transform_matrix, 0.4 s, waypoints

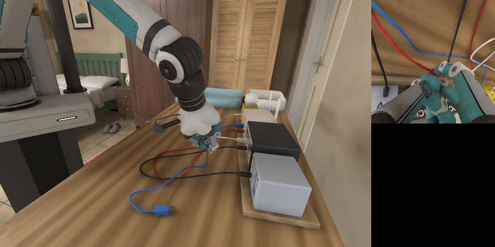R 512 435 904, -7 39 -92, -18 90 39, 25, tips 0 32 89, 13 -1 146, -3 -12 124, 9 -14 107, -8 0 143. Base. Camera 833 140 1162, -75 52 -40, 57 82 1
matrix: -0.982 -0.178 -0.067 0.512 -0.190 0.903 0.385 0.435 -0.008 0.391 -0.920 0.904; gripper: 0.025; thumb: 0.000 0.032 0.089; index: 0.013 -0.001 0.146; middle: -0.003 -0.012 0.124; ring: 0.009 -0.014 0.107; little: -0.008 0.000 0.143
base: 0.000 0.000 0.000

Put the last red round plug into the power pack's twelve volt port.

matrix: -0.992 0.112 0.053 0.528 0.124 0.915 0.385 0.454 -0.005 0.388 -0.922 0.907; gripper: 0.031; thumb: 0.000 0.028 0.100; index: -0.001 0.000 0.139; middle: -0.013 -0.018 0.108; ring: 0.013 -0.017 0.093; little: 0.004 0.000 0.136
